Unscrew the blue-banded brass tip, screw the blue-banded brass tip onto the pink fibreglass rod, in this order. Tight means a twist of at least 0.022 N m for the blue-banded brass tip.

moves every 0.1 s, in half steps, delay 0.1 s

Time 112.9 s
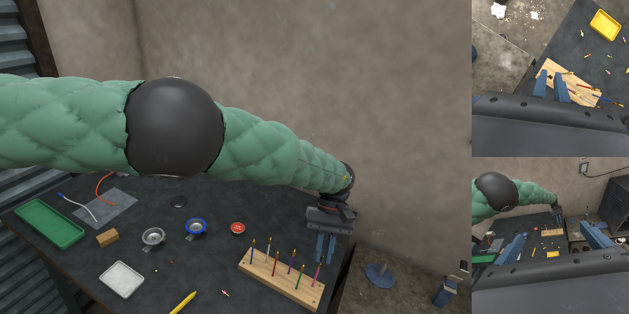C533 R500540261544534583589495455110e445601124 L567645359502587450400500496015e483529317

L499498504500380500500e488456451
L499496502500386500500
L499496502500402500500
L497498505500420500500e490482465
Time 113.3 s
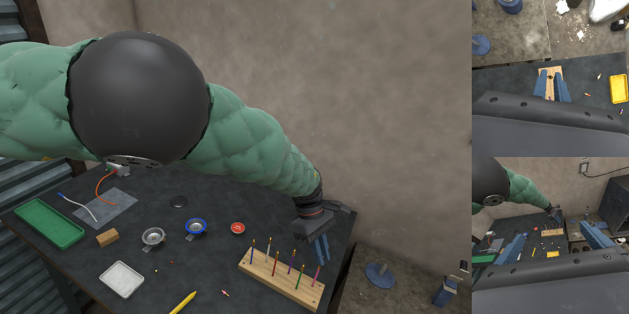C533 R500540261544534583589495455110e446601124 L568645360538586467435500424015e479518304

L497498505500446500485e495476497
L499496504500476500500
hold
hold
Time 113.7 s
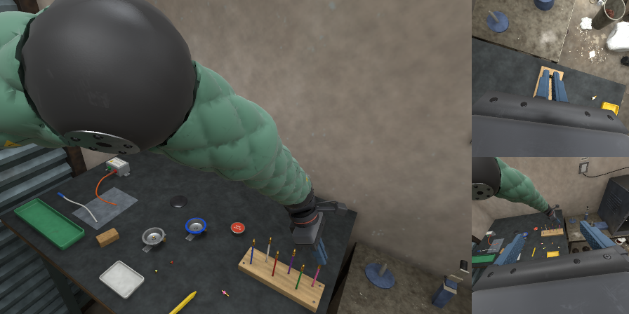C533 R500540261544534583589495454110e446601125 L568645360545586477455499411007e478513303

L498498501502518499500
L498498499502550499500
L498498499500582500500e520544565
L496498499499606498500
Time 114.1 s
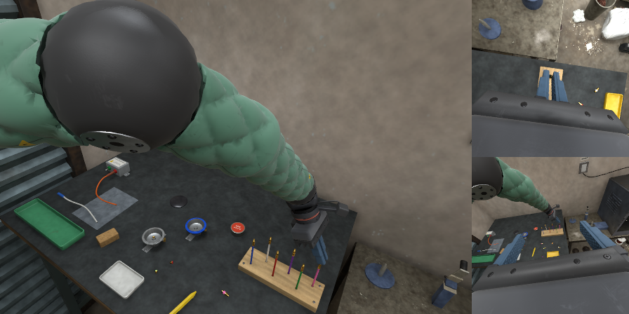C533 R501540261544534583589495455110e446601125 L568645360535587465430499429007e480516310

L496498501501620498500
L496498501501624496500e519606553
L496498499501626496500
L496500499501622496500
